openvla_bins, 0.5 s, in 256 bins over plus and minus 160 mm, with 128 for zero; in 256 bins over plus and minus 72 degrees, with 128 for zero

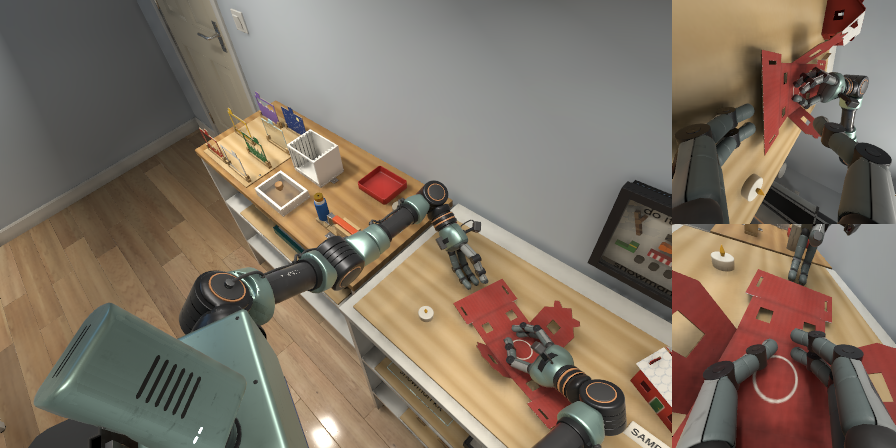R 412 261 960, -27 -28 92, 71 -70 0, 14, tips 0 -16 145, 12 15 147, -12 15 147. L 345 137 1029, 43 88 -21, 3 -25 -97, 65, tips 0 41 145, 12 -40 146, -12 -40 147. Base. Camera 982, -18 -65 -74

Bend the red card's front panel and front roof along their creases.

128 129 128 128 128 128 29 128 128 128 128 128 128 128 128 128 138 143 103 128 128 128 130 128 128 128 128 128 128 128 128 128 128 128 128
